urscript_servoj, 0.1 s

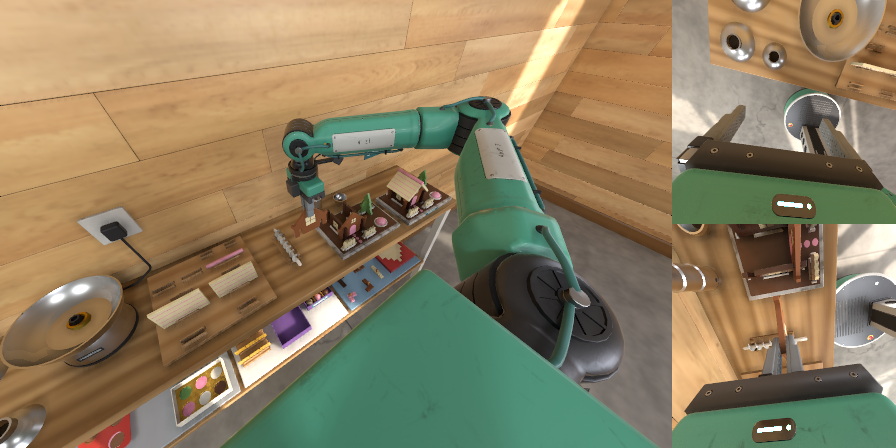R joints 100 58 -101 112 -86 86 -33, 534 -289 165, 0 0 -100, -100 5 0, 8. L joints 105 73 -81 119 -74 108 -131, 449 374 315, 0 0 -100, 0 -100 0, 110. Torso joints 604. Base. Camera 117 -51 596, 54 -44 -71, -63 -78 0
servoj([1.7514, 1.0036, -1.7643, 1.9604, -1.4970, 1.4980, -0.5725]) # right
rq_move(238) # right
servoj([1.8382, 1.2663, -1.4115, 2.0732, -1.2886, 1.8899, -2.2817]) # left
rq_move(0) # left
set_torso([0.604])
set_base([0.000, 0.000, 0.0000])

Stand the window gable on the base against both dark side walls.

servoj([1.7480, 1.0838, -1.7543, 1.8931, -1.5050, 1.5236, -0.7161]) # right
rq_move(240) # right
set_base([0.000, 0.000, -0.0002])
